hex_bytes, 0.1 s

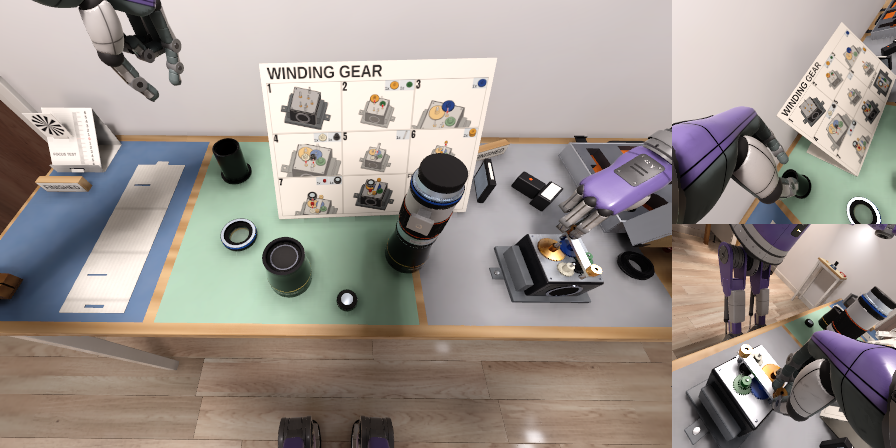R 413 406 256, 1 100 -1, -93 1 -37, 7, tips 14 35 124, 24 56 126, 6 58 126, -10 40 64. L -220 199 342, 0 100 0, -50 0 -87, 11, tips 15 -28 124, 15 -65 126, 6 -44 74, -10 -40 66. Base. Head 0 57. Camera 523, 0 84 54, 100 0 0

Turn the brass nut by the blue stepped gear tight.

8008008007F57F7AB1FFF8008008008008008008008008008008017E9800800800800800800E0E800800800800800800800800800800800800800800800800800
